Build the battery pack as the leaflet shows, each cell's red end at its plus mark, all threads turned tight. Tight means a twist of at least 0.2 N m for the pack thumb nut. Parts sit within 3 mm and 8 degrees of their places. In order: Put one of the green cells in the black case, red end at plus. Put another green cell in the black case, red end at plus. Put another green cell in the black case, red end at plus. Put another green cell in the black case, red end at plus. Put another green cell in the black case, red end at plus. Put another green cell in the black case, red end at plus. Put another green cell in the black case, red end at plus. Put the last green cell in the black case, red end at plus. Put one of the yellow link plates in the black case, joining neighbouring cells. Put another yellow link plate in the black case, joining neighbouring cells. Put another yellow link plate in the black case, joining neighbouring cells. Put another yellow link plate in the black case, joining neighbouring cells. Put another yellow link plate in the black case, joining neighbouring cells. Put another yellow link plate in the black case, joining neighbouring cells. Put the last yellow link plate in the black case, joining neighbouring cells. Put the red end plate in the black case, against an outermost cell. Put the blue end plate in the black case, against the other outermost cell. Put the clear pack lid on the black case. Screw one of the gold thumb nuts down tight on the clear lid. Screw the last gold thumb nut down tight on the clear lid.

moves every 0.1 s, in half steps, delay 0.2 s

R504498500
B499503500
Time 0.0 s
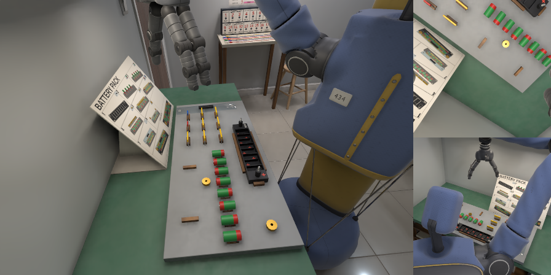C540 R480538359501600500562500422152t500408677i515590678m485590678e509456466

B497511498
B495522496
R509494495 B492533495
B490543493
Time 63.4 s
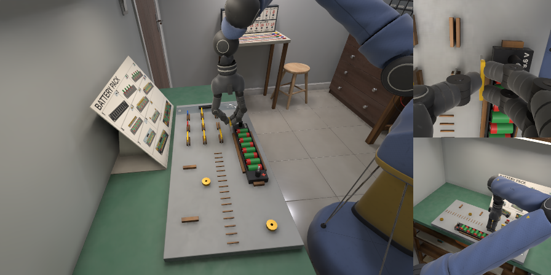C540 R519605400507600494599493508000t500489675i515510677m485510677e581487486

R507494493
hold
hold
R504504500
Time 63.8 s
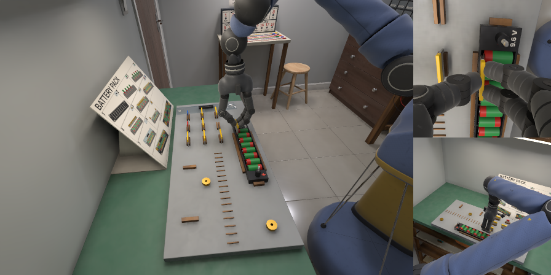C540 R523604395508599491599493508000t500489675i515510677m485510677e582488487

R506512503500502498500
R504512502
R504510500
R502506498
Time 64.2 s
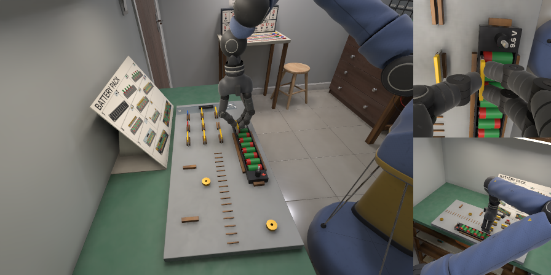C540 R523605396509599491599492507000t500489675i515510677m485510677e581488487

R502504498
R500504498
R502504500
R502502502500500502500
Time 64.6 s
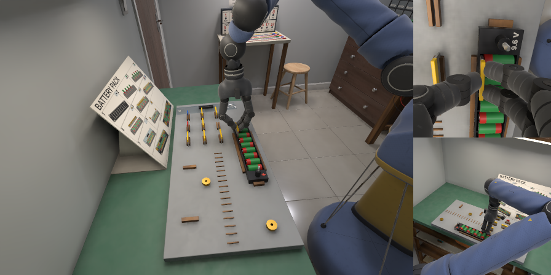C540 R523608396509599491599492507000t500489675i515510677m485510677e580489487

R502502502
R504502498508500501500
R505502494516500502500
R503502490516500502500
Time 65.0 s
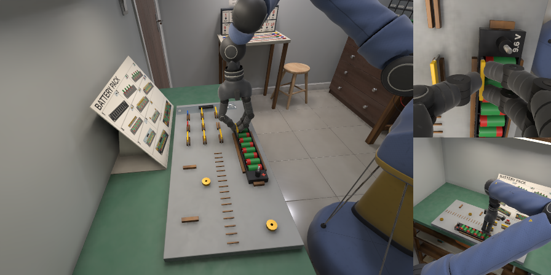C540 R523609396508599491599492507000t500489675i515510677m485510677e580490488

R505504492510500501500
hold
hold
Rt500526486m500479490
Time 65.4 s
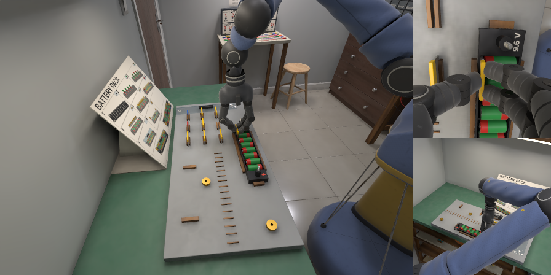C540 R523610395508600501599492506000t500489675i515510677m485510677e576484478

R502496498
hold
hold
Rt500513494i500488495m500489495
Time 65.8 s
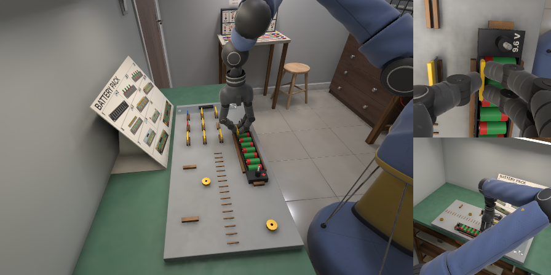C540 R523610395508600501599492506000t500489675i515510677m485510677e576483478

Rt500499500i500499500m500499500
Rt500499500i500501500m500501500
Rt500498500i500503500m500503500
Rt500498500i500504500m500504500
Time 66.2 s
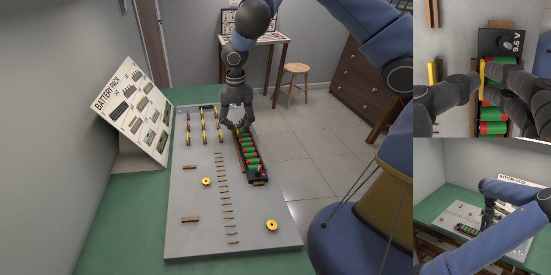C540 R523610395508600501599492506001t500487676i515510678m485511678e576483478

hold
hold
Rt500498500i500502500
R500486504t500498500m500501500
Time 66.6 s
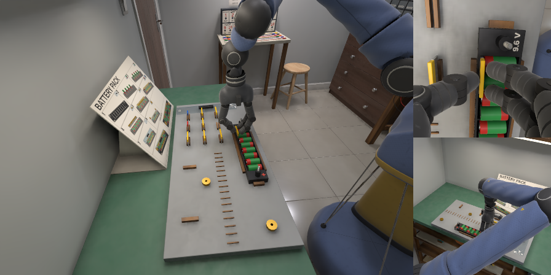C540 R523610395508600501599492506007t500485676i515514678m485515678e576484478

R493468509i500502500m500501500
R479464526
R459476548t500499500m500501500
R443488565
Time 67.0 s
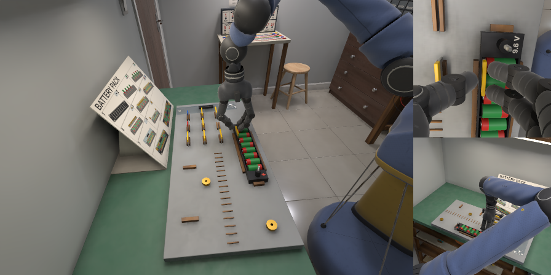C540 R521606398508600501599492506010t500483676i515516678m485516678e579482479

R436498572
R434502574502498502500
R436504572
R436502572
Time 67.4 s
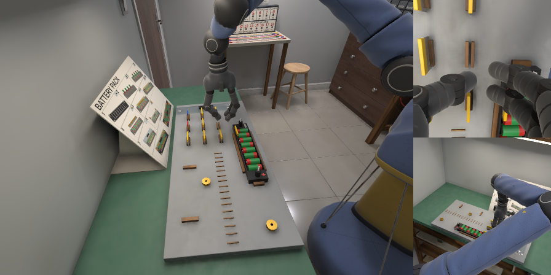C540 R507605413508600500599492507011t500482676i515517678m485516678e580484482

R436502572
R443502565
R457502550
R475500532
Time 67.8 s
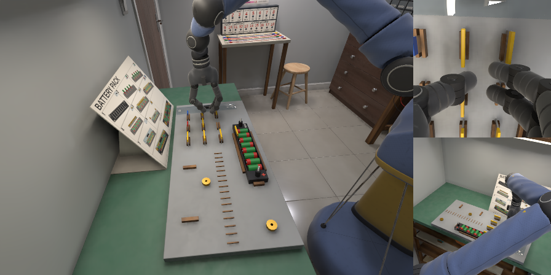C540 R495606426508600500599492507011t500482676i515517678m485516678e579485482

R491496513
R500496502500500502500
hold
hold
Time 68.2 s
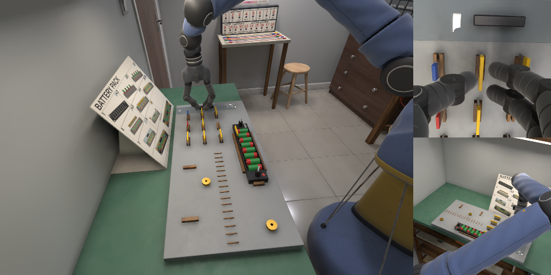C540 R490607432508600501599492507011t500482676i515517678m485516678e577485481

R502508498
R502518498
R502522500
R504518500t500503500i500496500m500496500
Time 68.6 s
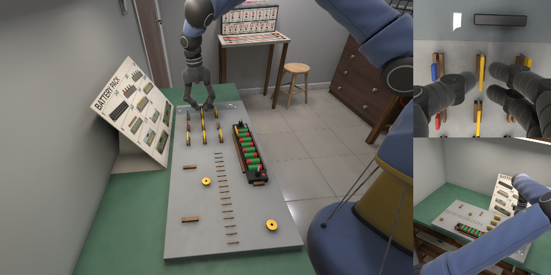C540 R490609432507600500599493507011t500482676i515517678m485516678e577486481

R504510500t500504500i500495500m500495500
R504502498t500504500
R502498498t500504500i500495500m500495500
Rt500504500i500495500m500495500
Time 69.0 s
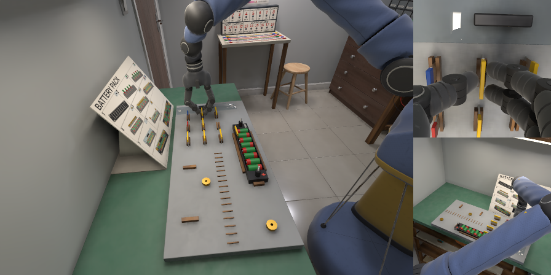C540 R490613432507600500599493507005t500485676i515513678m485513678e576488482

Rt500499500i500498500m500499500
Rt500510495i500493496m500493496
R504494498t500520489i500485492m500485492
R507470495t500529484i500479489m500479489
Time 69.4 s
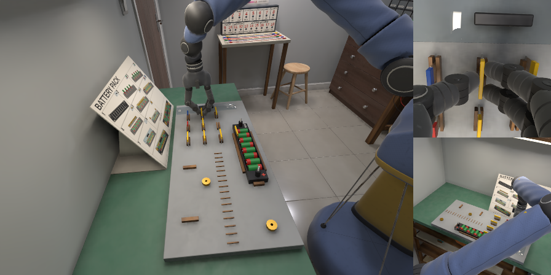C540 R490613432507600500599493507001t500486676i515510678m485510678e576488482

R514444483502500502500t500527485
R530434457t500526486
R547442430504500500500
R557460415506500499500
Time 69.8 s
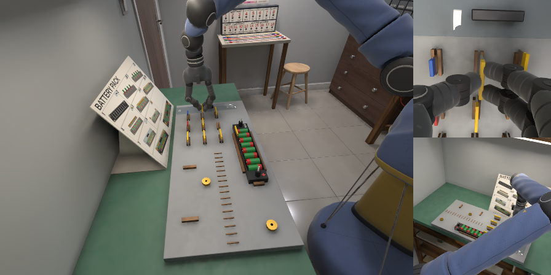C540 R491605429506600501600494507000t500489675i515510677m485510677e578485481

R562478408506500499500
R564488406504500498500
R564490406504500498500
R566490406
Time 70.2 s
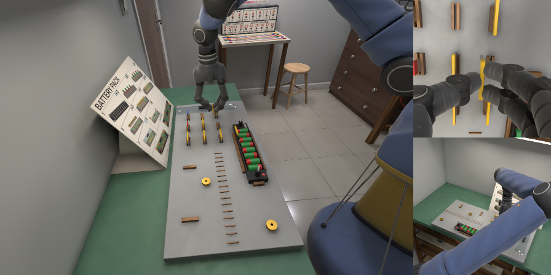C540 R503598411506600506600494507000t500489675i515510677m485510677e579478475

R566490404502500498500
R564500406504500498500
R559512412
R542530438500500498500
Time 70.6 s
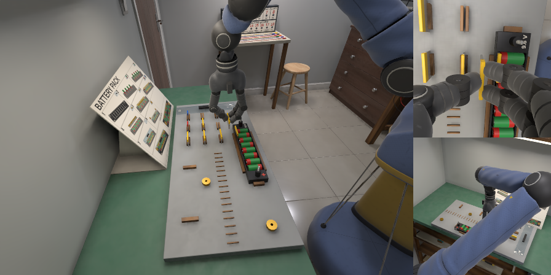C540 R517597392506599509600493507000t500489675i515510677m485510677e577472466

R523540468
R511530487498500500500
hold
hold
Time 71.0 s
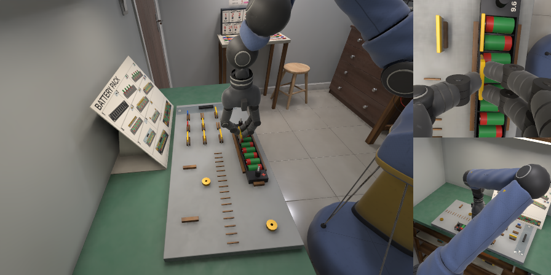C540 R524604381507599511600493507000t500489675i515510677m485510677e572471457

hold
R502504502498500500500
R504510504496500500500
R503512506
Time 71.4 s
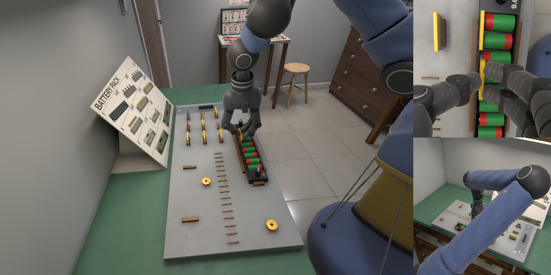C540 R524604380506599511600493507000t500489675i515510677m485510677e571472457

R504508504
R502506500
R502504498
R500504498
